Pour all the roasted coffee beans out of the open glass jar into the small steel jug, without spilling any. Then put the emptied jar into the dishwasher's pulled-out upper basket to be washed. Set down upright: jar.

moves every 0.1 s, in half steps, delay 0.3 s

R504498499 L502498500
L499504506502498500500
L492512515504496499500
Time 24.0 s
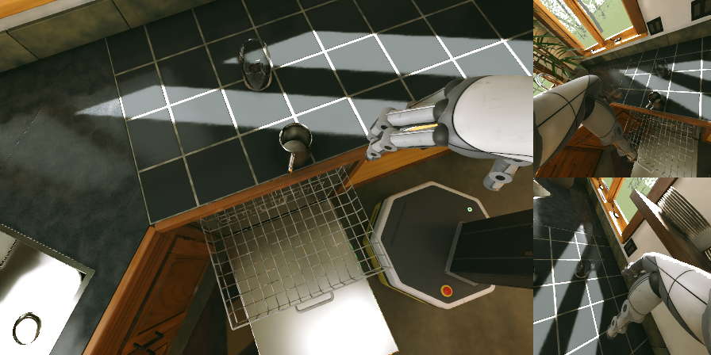C573 R550575385500600500409500541104t509490633i525612635m507613635r489613631e639562417 L542574278500600500591500459104t509510633i525388635m506387635r489387631e553556188

L478526533506494501500
L464542553510490501500
L458552566514488500500
L455558570518486502500
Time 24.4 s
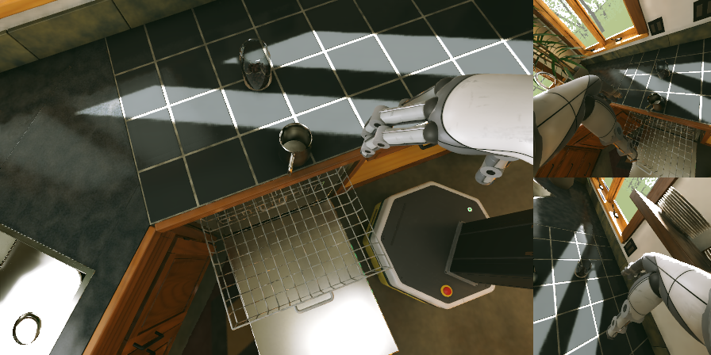C573 R550574385500600500409500541104t509490633i525612635m507613635r489613631e639562417 L540576281500600502592501461104t509510633i525388635m506387635r489387631e552557189

L453558573518484502500
L455560572518484502500
L455560570521484503500
L455560570521482503500
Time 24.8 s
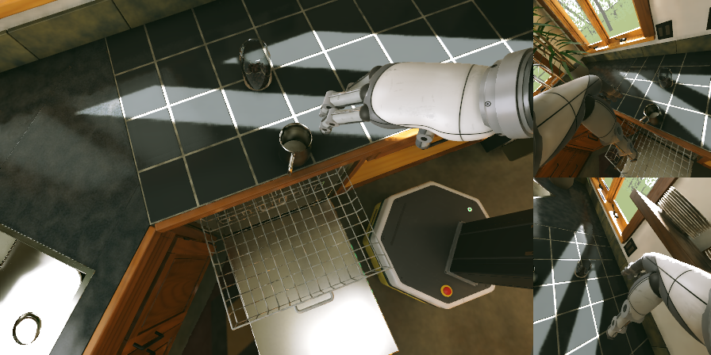C573 R550575385500600500409500541104t509490633i525612635m507613635r489613631e639562417 L530588296500599513595504470104t509510633i525388635m506387635r489387631e546562197

R502498498 L455562570520482501500
L455562570522482501500
L457562570525480503500
L456564568525478503500
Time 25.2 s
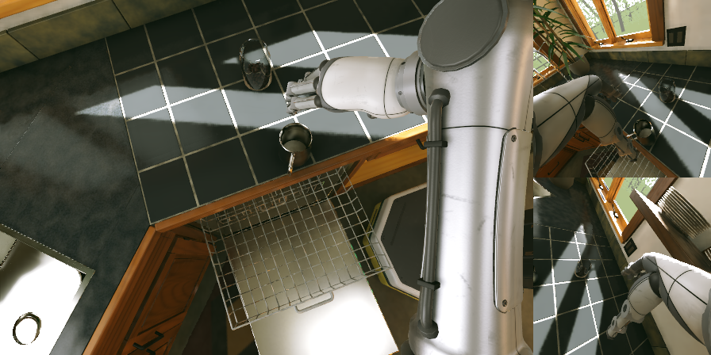C573 R550574385500600500409500541104t509490633i525612635m507613635r489613631e639562417 L520601312497597526598507483104t509510633i525388635m506387635r489387631e541571208

L458566568525478503500
L458568568527476503500
L462566563529476502500
L464564561531474502500
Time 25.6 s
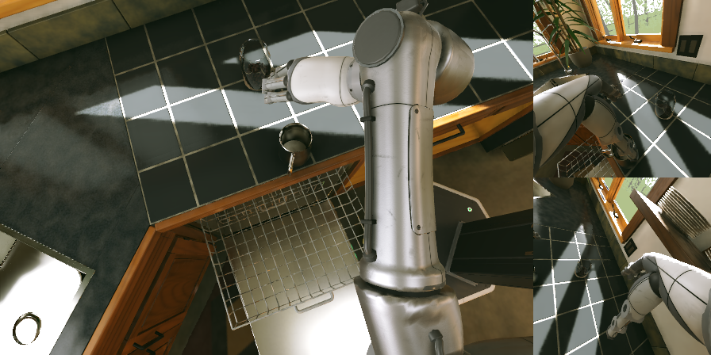C573 R550575385500600500409500541104t509490633i525612635m507613635r489613631e639562417 L509616328492591540600509500104t509510633i525388635m506387635r489387631e537581219

L467562555531474502500
L472560550531474502500
L479554541529474502500
L484548532527474503500
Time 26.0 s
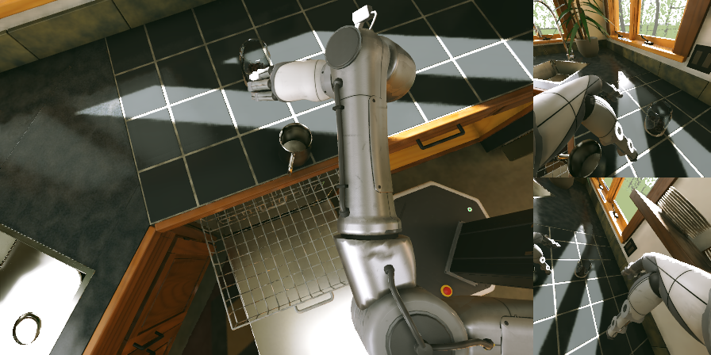C573 R550575385500600500409500541104t509490633i525612635m507613635r489613631e639562417 L500630344483581556598507520104t509510633i525388635m506387635r489387631e536594231

L489538524523478503500
L496522515516486502500
L499510504510492501500e504510514
L500502500
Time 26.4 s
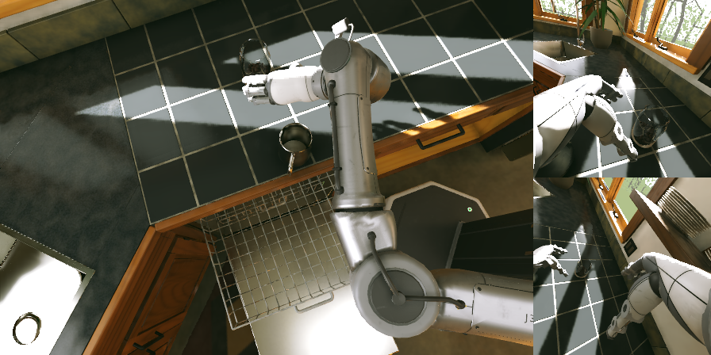C573 R550575385500600500409500541104t509490633i525612635m507613635r489613631e639562417 L494641353471569567593502538104t509510633i525388635m506387635r489387631e537606241

hold
hold
hold
hold
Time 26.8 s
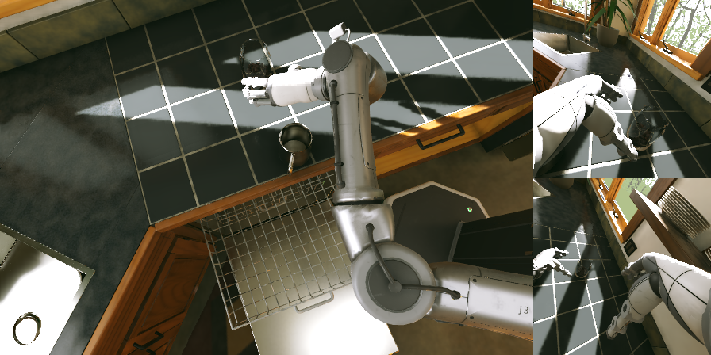C573 R550574385500600500409500541104t509490633i525612635m507613635r489613631e639562417 L494644355468564569590500543104t509510633i525388635m506387635r489387631e538609244

L503496496
hold
L501496496
hold
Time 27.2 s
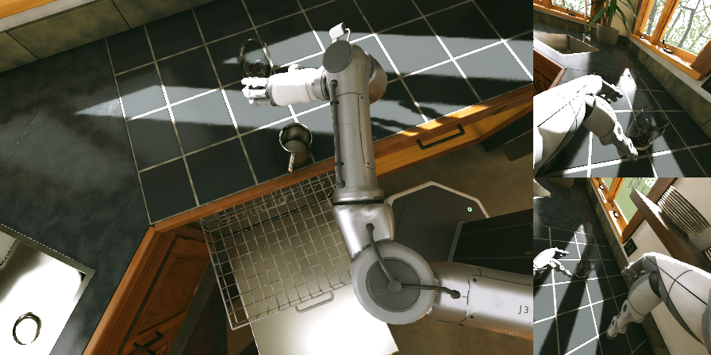C573 R550575385500600500409500541104t509490633i525612635m507613635r489613631e639562417 L494644355468565569590500543104t509510633i525388635m506387635r489387631e538609244

hold
hold
L499504504
L494514515
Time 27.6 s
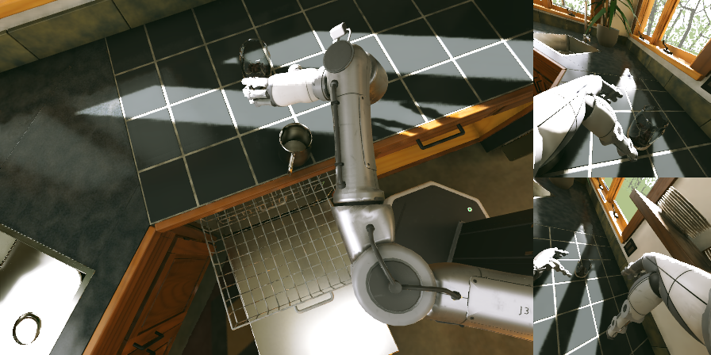C573 R550575385500600500409500541104t509490633i525612635m507613635r489613631e639562417 L494643354468565569590500543104t509510633i525388635m506387635r489387631e538609244

L487524528e505492540
L482532535500500502500e506478548
L481534537e509478555
L482532535e513490551
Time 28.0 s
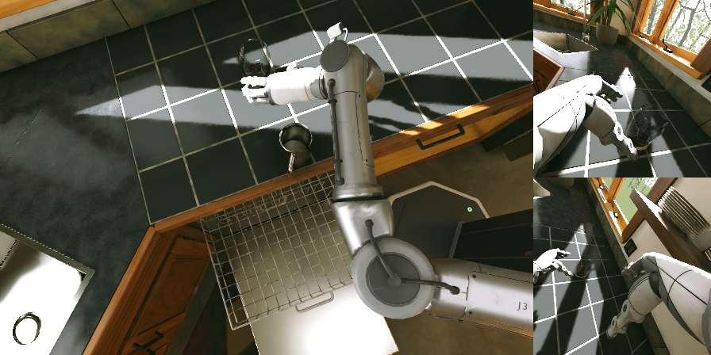C573 R550574385500600500409500541104t509490633i525612635m507613635r489613631e639562417 L493646357468565569590499543104t509510633i525388635m506387635r489387631e539610246

L486530532e515494553
L486530530e517492554
L485528528e519494552
L487526526t500498500i500502500m500502500r500502500e521498550
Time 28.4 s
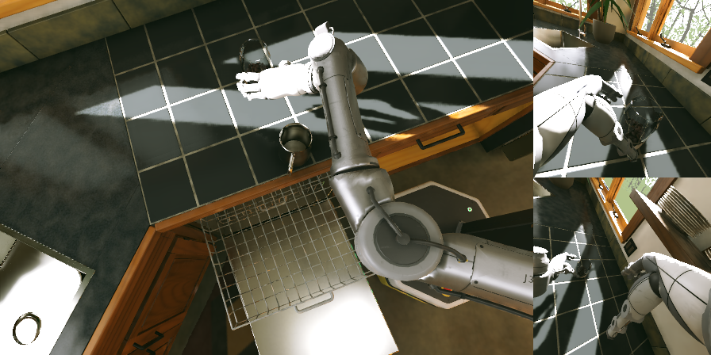C573 R550575385500600500409500541104t509490633i525612635m507613635r489613631e639562417 L488654366467564569590500543104t509510633i525388635m506387635r489387631e540606256

L489524524t501495501i500505501m500505500r500505500e521506550
L491522521t501494500i500506500m500505500r500505500e522508546
L494516513t501495500i500505500m500505500r500505500e517504540
L497506506t501496500i500504500m500505500r500505500e513500526
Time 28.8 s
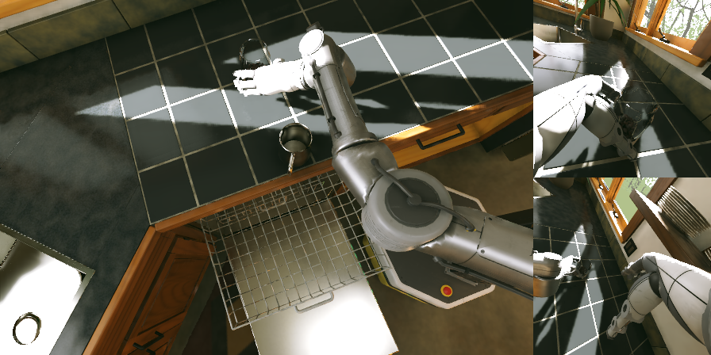C573 R550575385500600500409500541104t509490633i525612635m507613635r489613631e639562417 L485660373467564569591500542103t509508633i525390635m506389635r489388631e544604266

Lt501495500i500505500m500505500r500505500e508504517
Lt501494500i500505500m500505500r500505500
Lt501495500i500504500m500505500r500505500
Lt501495500i500505500m500505500r500505500
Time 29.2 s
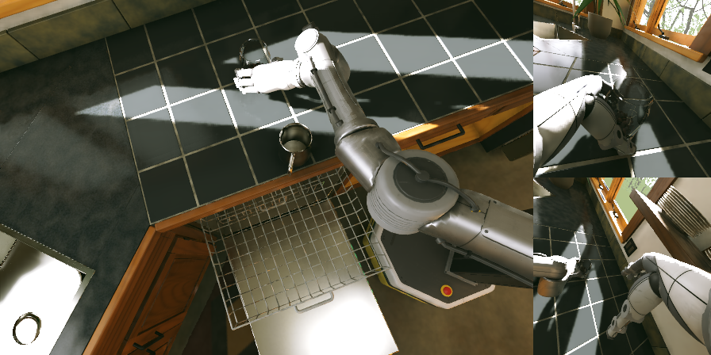C573 R550574385500600500409500541104t509490633i525612635m507613635r489613631e639562417 L483664376467564569591500542089t510502634i525397636m506396635r489395631e547604273

L502498498t501495500i500505500m500505500r500505500
Lt501495500i500505500m500505500r500505500
Lt501495500i500499500m501500500r500505500
Lt500494500i500503500m500502500r500505500
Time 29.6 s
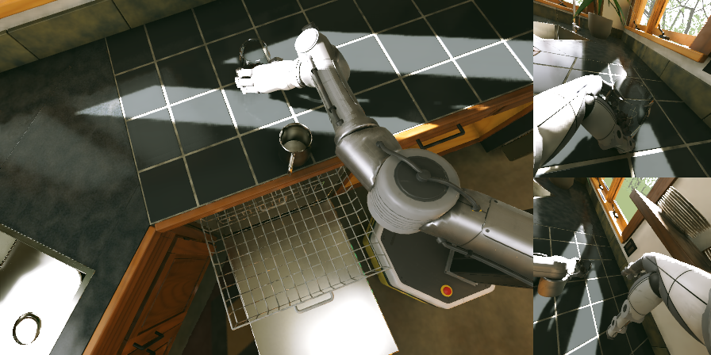C573 R550575385500600500409500541104t509490633i525612635m507613635r489613631e639562417 L483664376467564569590500543076t511495634i525403635m506402635r489402631e547604273

Lt501481499i499511500m500506500
Lt502469496i499519499m500511499r500504500
Lt502465495i499520499m500512499r500505500
Lt502464493i499521498m500514498r500506500
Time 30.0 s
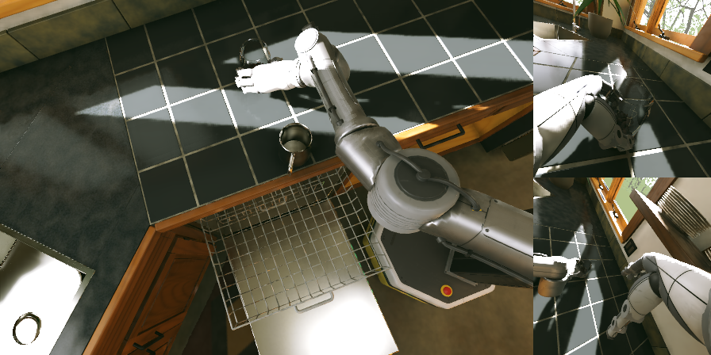C573 R550575385500600500409500541104t509490633i525612635m507613635r489613631e639562417 L483664376467564569590500543071t512491634i525405635m507403635r489407631e547604273

Lt502464493
Lt502464493
L501490496t502464493
L503480496t502464493
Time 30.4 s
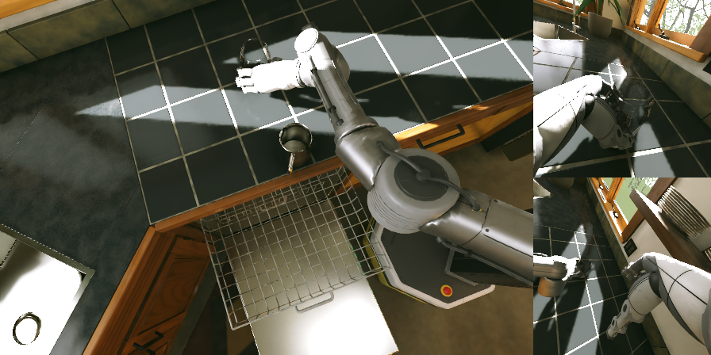C573 R550575385500600500409500541104t509490633i525612635m507613635r489613631e639562417 L483664376467564569590500543067t512490634i525408635m507404635r489408631e547604273

L507460491502496500500t502464493
L514438486501490496500t502464493
L526424481500486488500t502464493
L537424473501482476500t502464493
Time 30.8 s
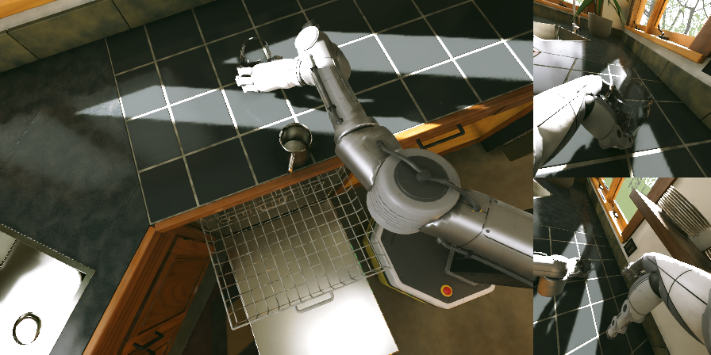C573 R550575385500600500409500541104t509490633i525612635m507613635r489613631e639562417 L483662376467564569590500543067t512490634i525408635m507404635r489408631e547603273

L546432464502480469500t502464493
L551442457502480467500t502464493
L556452452504480467500t502464493
L564458449506480467500t502464493
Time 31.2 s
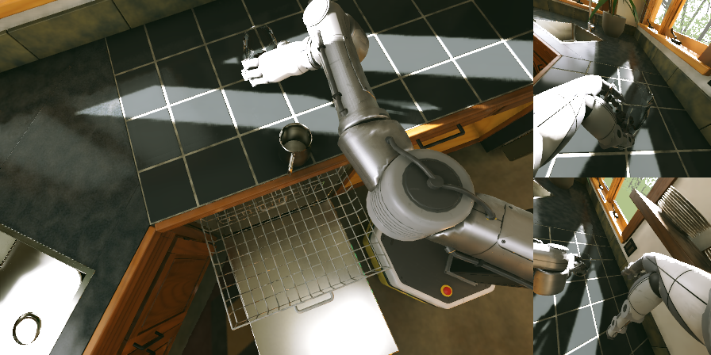C573 R550575385500600500409500541104t509490633i525612635m507613635r489613631e639562417 L489647371467568566584488554067t512490634i525408635m507404635r489408631e544594269

L568466445506480467500t502464493
L569474441508480467500t502464493
L567482441510480466500t502464493
L565488439510480468500t502464493
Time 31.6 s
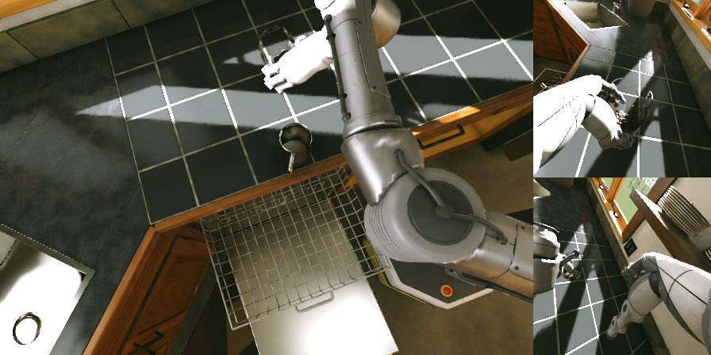C573 R550575385500600500409500541104t509490633i525612635m507613635r489613631e639562417 L502638361474572564569468565067t512490634i526408635m507404635r489408631e541587261

L561496442510480468500t502464493
L555504442512480468500t502464493
L550508447514480468500t502464493
L542514450516480470500t502464493
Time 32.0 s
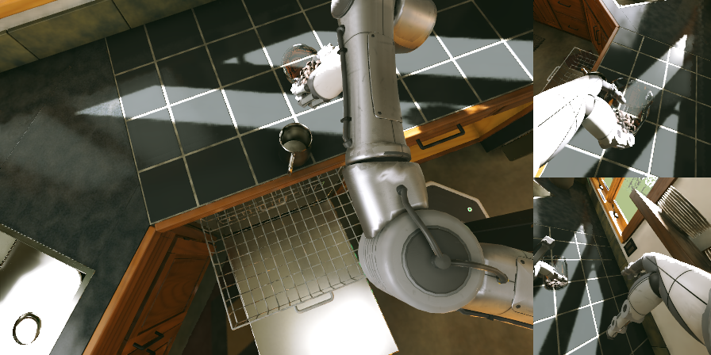C573 R550575385500600500409500541104t509490633i525612635m507613635r489613631e639562417 L517635348480573566549449571067t512490634i526408635m507404635r489408631e538586250

L529520458517480472500t502464493
L517524463517480472500t503462492i498522497m500514498
L509522473513484476500t503462492e501550462
L502516484510490485500t503462492e501534480
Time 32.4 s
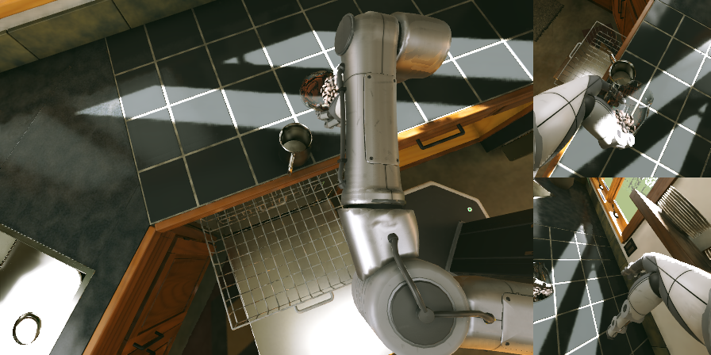C573 R550575385500600500409500541104t509490633i525612635m507613635r489613631e639562417 L527638338485568571524433570067t512489634i526408635m507404635r489408631e536592239

L499508492505494493500t503462492i498521498e501516492
L499500496502498498500t503462492m500515499
Lt503462492i498522498
L504498498t503462492
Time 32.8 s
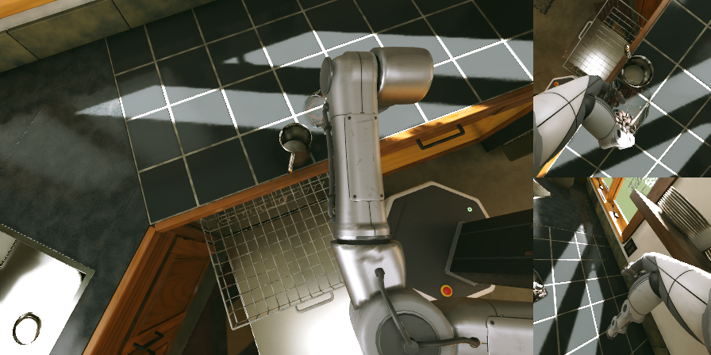C573 R550575385500600500409500541104t509490633i525612635m507613635r489613631e639562417 L528642333487564576506424565067t512489634i526408635m507404635r489408631e536600230

Lt503462492
Lt503462492
Lt503462492
Lt503462492
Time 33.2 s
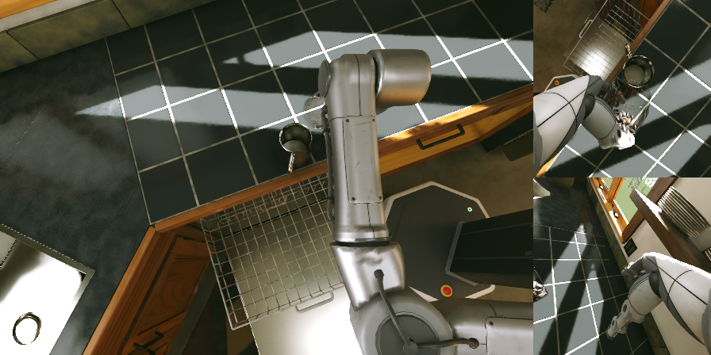C573 R550575385500600500409500541104t509490633i525612635m507613635r489613631e639562417 L528642334487564576506424565067t512489634i526408635m507404635r489408632e536601230

Lt503462492
Lt503462492
Lt503462492
Lt503462492
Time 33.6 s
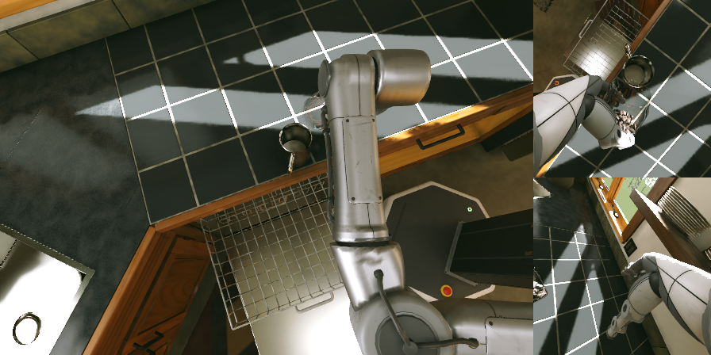C573 R550575385500600500409500541104t509490633i525612635m507613635r489613631e639562417 L528642334487564576506424565067t512489634i526408635m507404635r489408632e536601230

Lt503462492
Lt503462492
Lt503462492
Lt503462492
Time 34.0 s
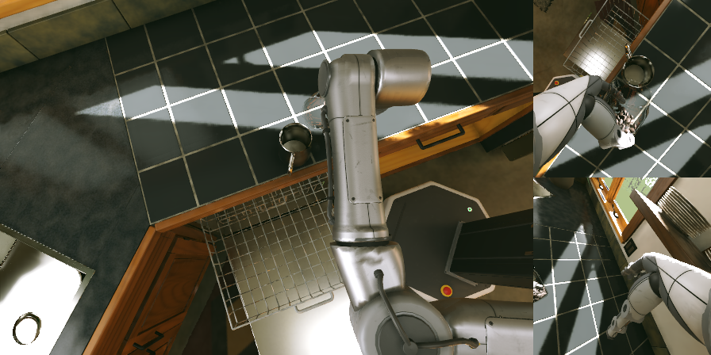C573 R550575385500600500409500541104t509490633i525612635m507613635r489613631e639562417 L528642334487564576506424565067t512489634i526408635m507404635r489408632e536601230

Lt503462492
Lt503462492
L500496498503500496500t503462492
L498496498509500489500t503462492
L496496499516502482500t503462492
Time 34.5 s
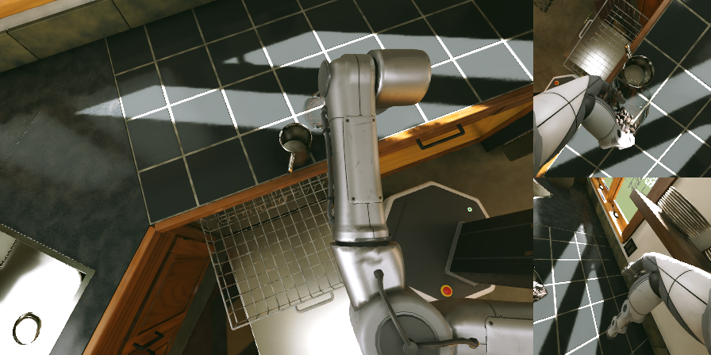C573 R550575385500600500409500541104t509490633i525612635m507613635r489613631e639562417 L528642334487564576506424565067t512489634i526408635m507404635r489408632e536601230

L494494497519502475500t503462492
L492492497523502473500t503462492
L492492497524502471500t503462492
L489492495524502471500t503462492
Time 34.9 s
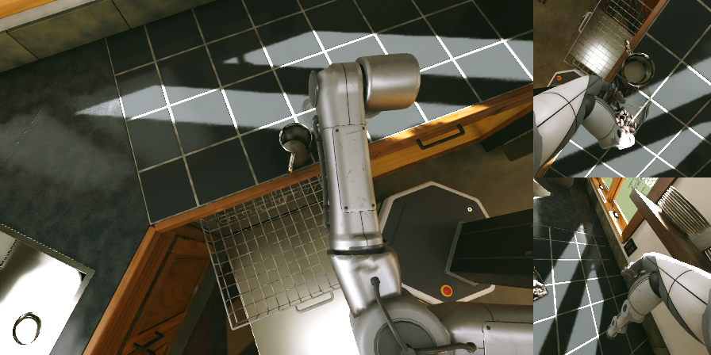C573 R550575385500600500409500541104t509490633i525612635m507613635r489613631e639562417 L527642334492560580500420560067t512489634i526408635m507404635r489408632e536604227

L489490491524502471500t503462492
L491490489523500473500t503462492
L493490489523500473500t503462492
L495492491523500473500t503462492
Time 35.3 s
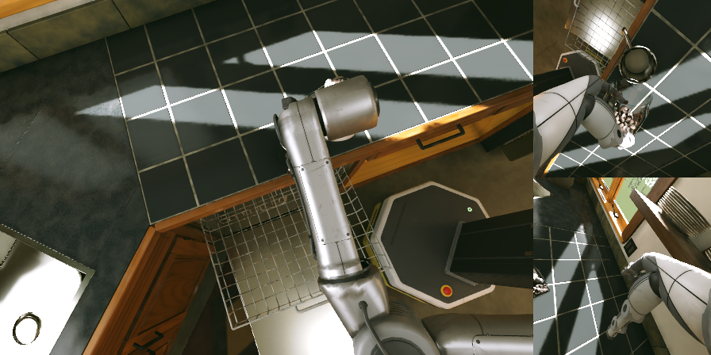C573 R550575385500600500409500541104t509490633i525612635m507613635r489613631e639562417 L525640334505546589482413546067t512489634i526408635m507404635r489408632e538613222

L493492493521500475500t503462492
L495492495520500479500t503462492
L497494494516500482500t503462492
L497494492512500484500t503462492
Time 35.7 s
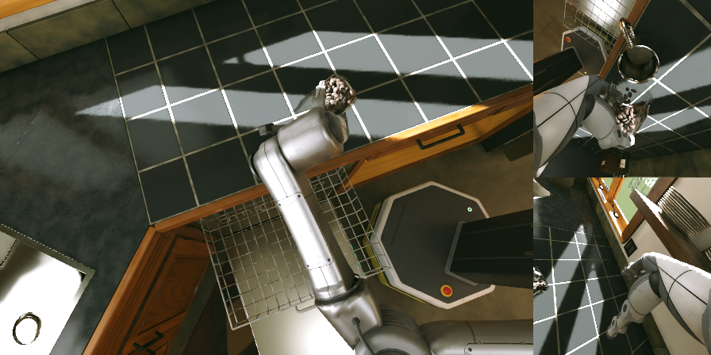C573 R550575385500600500409500541104t509490633i525612635m507613635r489613631e639562417 L523638332514528595463413531067t512489634i526408635m507404635r489408632e541622218

L495494493512500486500t503462492
L497494494511500489500t503462492
L499494496509500489500t503462492
L498494496509498489500t503462492
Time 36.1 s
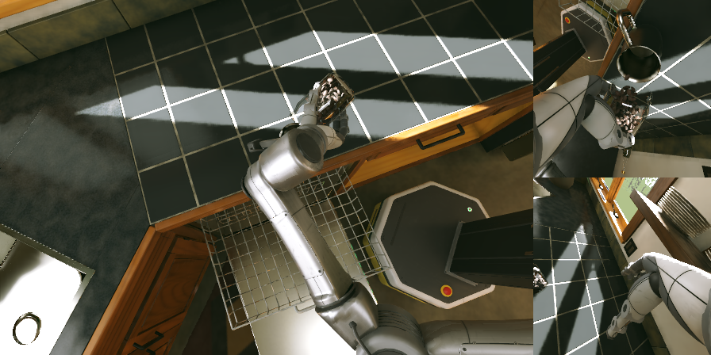C573 R550575385500600500409500541104t509490633i525612635m507613635r489613631e639562417 L522636331517514598450416521067t512489634i526408635m507404635r489408632e543628217

L498494496509500489500t503462492
L497494494509500491500t503462492
L497496494511500491500t503462492
L497494494511500489500t503462492
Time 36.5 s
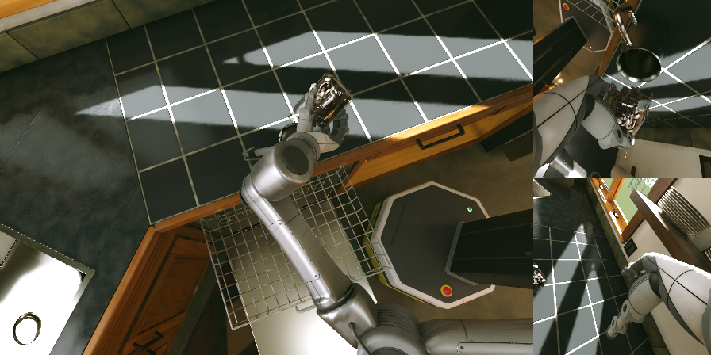C573 R550575385500600500409500541104t509490633i525612635m507613635r489613631e639562417 L521635331517505598442420515067t512489634i526408635m507404635r489408632e545632217

L497492494509500489500t503462492
L497494494509500489500t503462492
L497496494509500489500t503462492
L497494494509500489500t503462492
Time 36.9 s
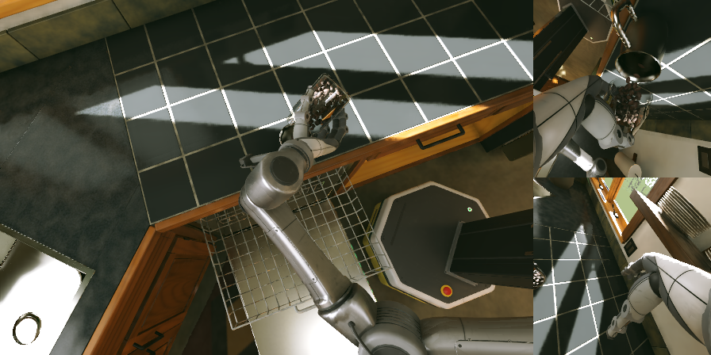C573 R550575385500600500409500541104t509490633i525612635m507613635r489613631e639562417 L519634330518497598436424509067t512489634i526408635m507404635r489408632e546635217

L497492494511500489500t503462492
L498494496511500489500t503462492
L497496494509498489500t503462492
L497494494509498489500t503462492
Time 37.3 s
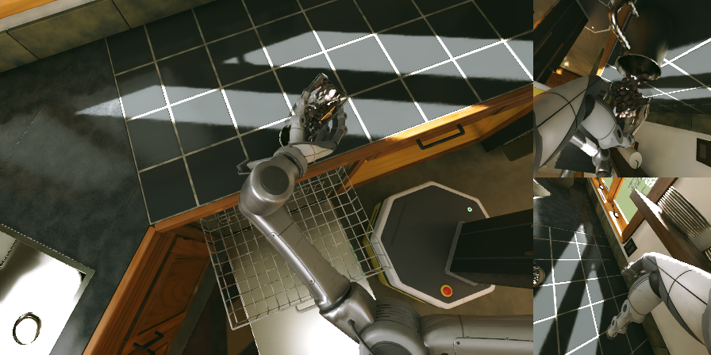C573 R550575385500600500409500541104t509490633i525612635m507613635r489613631e639562417 L518633329517489598429429504067t512489634i526408635m507404635r489408632e547638218

L497492494510500487500t503462492
L495494495512500486500t503462492
L495496493512500486500t503462492
L495496493512500484500t503462492
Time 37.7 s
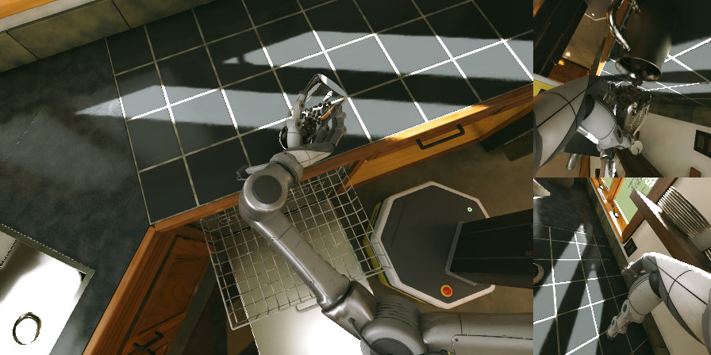C573 R550575385500600500409500541104t509490633i525612635m507613635r489613631e639562417 L517632328515481597423436499067t512489634i526408635m507404635r489408632e549642219

L493496493514500484500t503462492m499515498
L493496493514500484500t503462492
L495498491514500484500t503462492
L497496492512500486500t503462492
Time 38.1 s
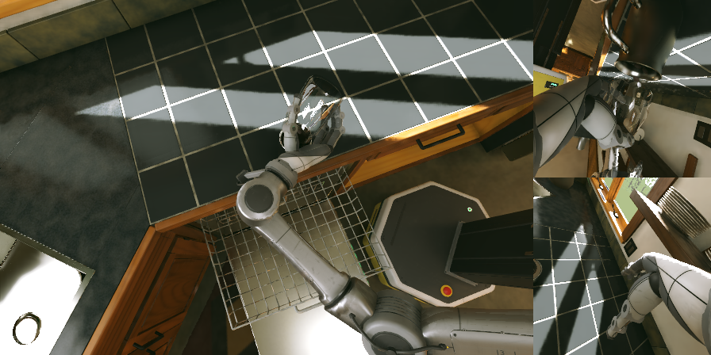C573 R550575385500600500409500541104t509490633i525612635m507613635r489613631e639562417 L515631326512470595416445494067t512489634i526408635m507404635r489408632e551646221

L497496494509500489500t503462492m500515498
Lt503462492
L502498500t503462492
Lt503462492
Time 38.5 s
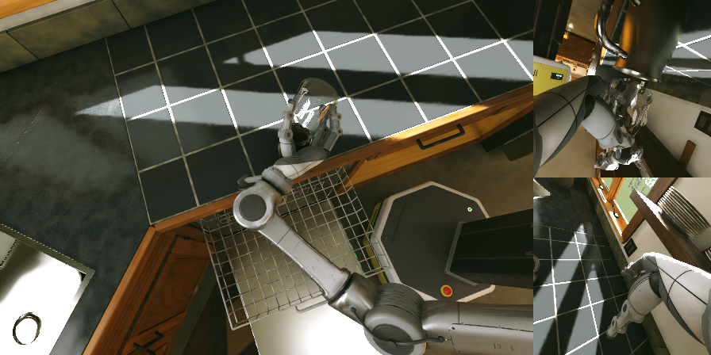C573 R550575385500600500409500541104t509490633i525612635m507613635r489613631e639562417 L513631324509460591411457489067t512489634i526408635m506404635r489408632e553649224

Lt503462492
Lt503462492
Lt503462492
Lt503462492
L504496499t503462492
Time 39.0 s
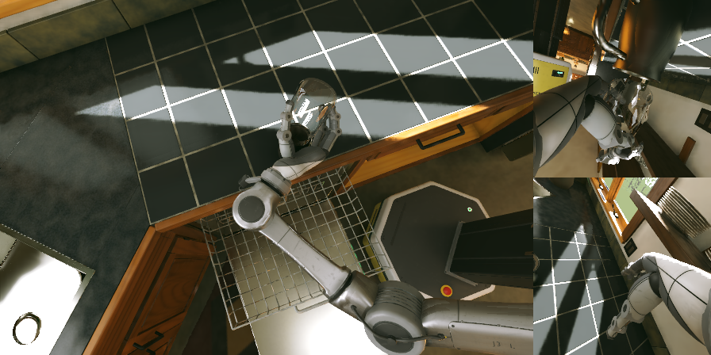C573 R550575385500600500409500541104t509490633i525612635m507613635r489613631e639562417 L513631324508458590409459489067t512489634i526408635m507404635r489408632e554650224

Lt503462492
Lt503462492
Lt503462492
Lt503462492
L504494498498498502500t503462492
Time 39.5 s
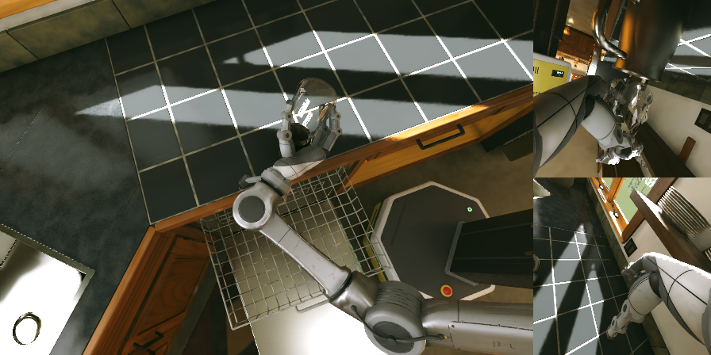C573 R550575385500600500409500541104t509490633i525612635m507613635r489613631e639562417 L513631324508458590410459489067t512489634i526408635m507404635r489408632e554650224

L502486498495498507500t503462492
L499476494491498511500t503462492
L496462486484498520500t503462492
L493454475479498527500t503462492
